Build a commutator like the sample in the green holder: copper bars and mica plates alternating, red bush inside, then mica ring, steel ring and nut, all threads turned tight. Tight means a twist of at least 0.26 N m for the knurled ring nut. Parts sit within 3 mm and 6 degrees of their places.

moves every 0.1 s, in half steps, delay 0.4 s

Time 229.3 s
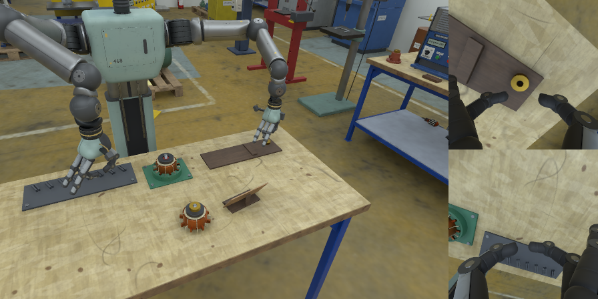C535 R410652430500600500438500422015t500483629i523603629m500515630r477603629e350551467 L559679542499600500557501582046t500532629i523397629m500469631r477397629e539578607

L495496498
hold
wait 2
L493498499
L488500499
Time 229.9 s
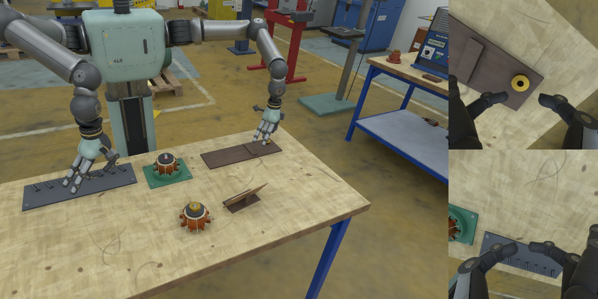C535 R410652430500600500438500422015t500483629i523603629m500515630r477603629e350551467 L558679542499600500557501582046t500533629i523397629m500469631r477397629e539578606

L488504497
L488510497
L490520498499500498500
L496528500e502516490
L496532502
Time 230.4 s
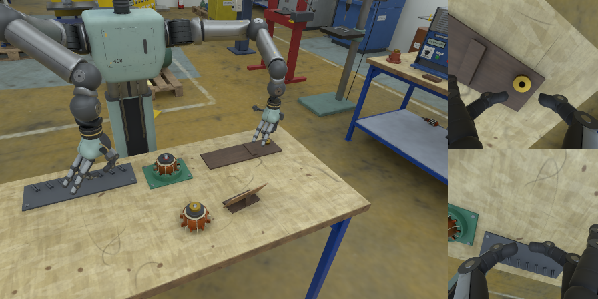C535 R410652430500600500438500422015t500483629i523603629m500515630r477603629e350551467 L557679541499600500557500582046t500533629i523397629m500469631r477397629e539578606

L498528501t500496500m500502500
L498518501t500493500m500505500
L498510501
L496504502t500495500m500505500
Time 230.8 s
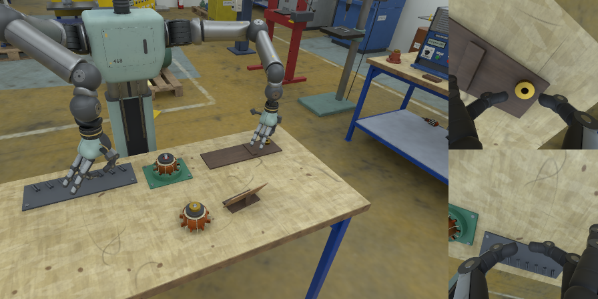C535 R410652430500600500438500422015t500483629i523603629m500515630r477603629e350551467 L556685541500600500557500582046t500533629i523397629m500469631r477397629e539581605

Lt500502500m500505500
Lt500501500m500501500
L498500501t500499499i500505504m500503498r500503502
Lt500496498i500506505m500506497r500506505
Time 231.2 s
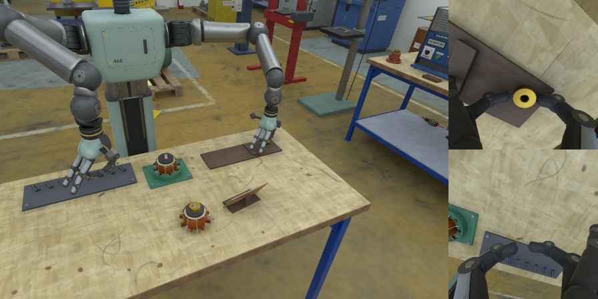C535 R410652430500600500438500422015t500483629i523603629m500515630r477603629e350551467 L556688541499600499557501582037t500527629i523395627m500473631r477397629e539582604

Lt500496498m500507497r500506505
Lt500494499i500506505m500508498r500506505
Lr500506505
Lt500494499i500506505r500507505
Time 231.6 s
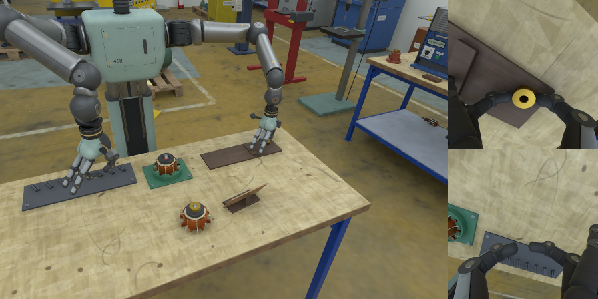C535 R410652430500600500438500422015t500483629i523603629m500515630r477603629e350551467 L556689541499600499557502582033t500527629i523396627m500477630r477400631e539582604

Lt500494498i500507506m500508497
Lr500507504
L497492504r500507504
L495478503504498498500
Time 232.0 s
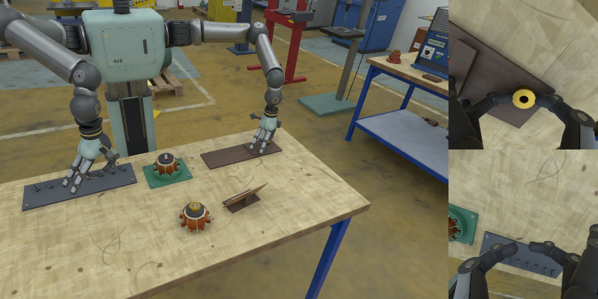C535 R410652430500600500438500422015t500483629i523603629m500515630r477603629e350551467 L556689540499600498557502582031t500526629i523397628m500477630r477406636e539582604

L484456494504496498500i500506505r500507504
L464434482504494498500i500506505r500507504
L435416467502488499500i500506505
L411410454500484500500i500507504r500505503
L393410440500480500500i500507504r500505503e498458450
